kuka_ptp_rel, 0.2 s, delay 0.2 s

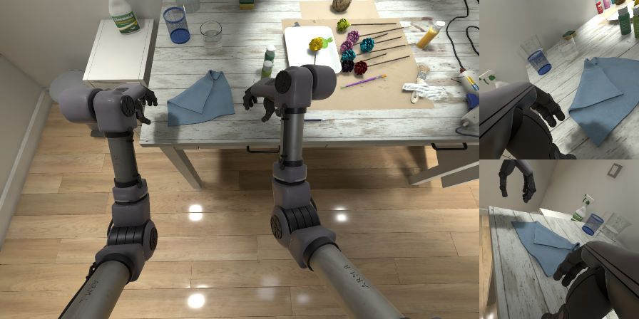R joints 35 -16 92 16 -99 -27, 593 -68 851, -7 14 -99, 74 68 5, 48, tips 15 15 124, 23 78 125, 5 78 125, -14 78 122, -35 79 109. L joints 29 4 100 13 -90 -2, 607 262 847, 4 -10 -99, -99 13 -5, 48, tips 15 -15 125, 23 -79 126, 5 -78 126, -14 -79 121, -35 -79 109. Torso joints 412. Base. Camera 216 -2 1419, 36 -1 -93, -4 -100 0

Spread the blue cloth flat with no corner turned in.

R: PTP_REL {A1 5.88, A2 -0.45, A3 -12.60, A4 2.54, A5 4.98, A6 -2.51}
L: PTP_REL {A1 0.16, A2 -2.13, A3 -3.66, A4 -2.04, A5 3.32, A6 0.05}
L: GRIP(48.1)
